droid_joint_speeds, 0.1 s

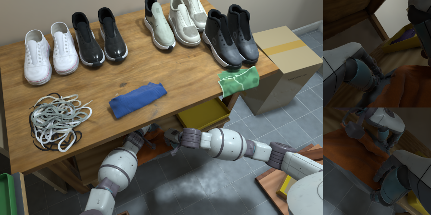R joints 82 19 -57 104 17 -87 51, 754 64 385, -11 -2 -99, 99 13 -11, 29, tips 21 33 153, 30 82 154, 6 83 155. L joints 106 43 -88 81 40 -4 30, 946 111 379, 36 -30 -88, -67 57 -47, 0, tips 20 -57 150, 33 -62 154, 6 -62 154. Torso joints 89. Base. Camera 342 345 1495, 50 -25 -83, -43 -90 1

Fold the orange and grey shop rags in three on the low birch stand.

[0.00, 0.00, 0.00, 0.01, 0.00, -0.01, 0.00, 0.76, 0.000, 0.000, 0.000, 0.000, 0.000, 0.000, 0.000, 0.000, 0.000, 0.00, 0.00, 0.00, 0.00, 0.00, 0.00, 0.00, 1.00, 0.000, 0.000, 0.000, 0.000, 0.000, 0.000, 0.000, 0.000, 0.000, 0.000, 0.000, 0.000, 0.00]
